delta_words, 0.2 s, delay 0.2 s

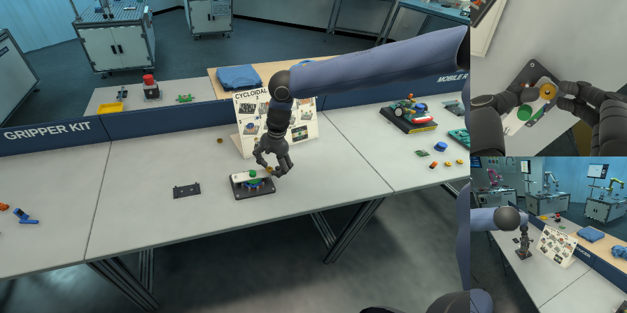R 138 672 614, -1 100 0, 78 1 -62, 28, tips 0 -26 158, 15 24 160, -15 24 161. Base. Head -13 44. Camera 753, 0 70 71, 100 0 0

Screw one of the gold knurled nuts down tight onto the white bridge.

R left 1 ccw 45 open 1t500500500i500500500m500500500 B500500500
